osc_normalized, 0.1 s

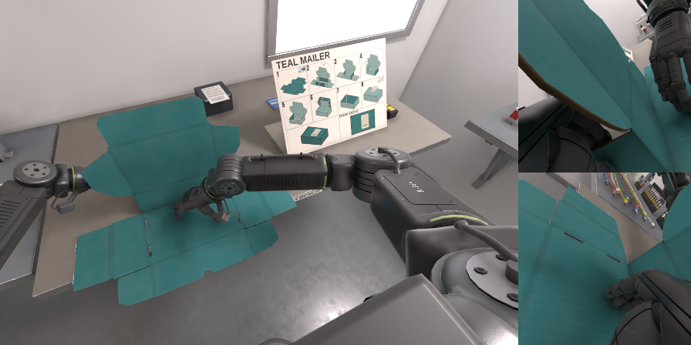R 484 -16 13, 2 2 -100, 47 88 3, 81, tips 13 -11 102, 18 89 104, 3 90 105, -10 91 103, -24 88 86. L 610 109 54, -5 -39 -92, -31 88 -36, 2, tips 5 -32 104, 18 -47 103, 4 -47 106, -11 -52 105, -23 -46 92. Base. Camera 120 -32 570, 60 -27 -75, -41 -91 0

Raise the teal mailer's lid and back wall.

[0.000, 0.000, 0.000, 0.000, 0.000, 0.000, -1.00, 0.000, 0.000, 0.000, 0.000, 0.000, 0.000, 0.007, -0.003, -0.002, 0.000, 0.000, 0.000, 0.000, 0.000, 0.000, 0.001, 0.004, 0.002, -0.001, 0.009, 0.010, 0.99, 0.000, 0.000, 0.000, 0.000, 0.000, 0.000, 0.000, 0.000, 0.000, 0.000, 0.000, 0.000, 0.000, 0.000, 0.000, 0.000, 0.000, 0.000]
